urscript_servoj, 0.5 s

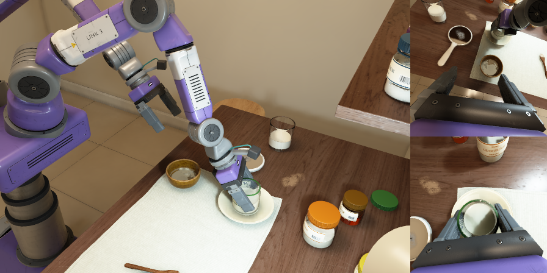R joints 47 39 -34 106 145 17 45, 192 -686 43, 16 -52 -84, -96 -29 0, 72. L joints -51 65 15 95 116 -4 35, 248 -394 156, 4 -65 -76, -99 -11 4, 94. Torso joints 205. Camera -473 -918 717, 72 40 -57, 49 -87 2
servoj([0.8280, 0.6783, -0.5861, 1.8566, 2.5259, 0.2914, 0.7920]) # right
rq_move(61) # right
servoj([-0.8925, 1.1315, 0.2563, 1.6616, 2.0269, -0.0721, 0.6180]) # left
rq_move(1) # left
set_torso([0.205])

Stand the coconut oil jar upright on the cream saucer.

servoj([0.8233, 0.6744, -0.5892, 1.8629, 2.5277, 0.2926, 0.7904]) # right
rq_move(1) # right
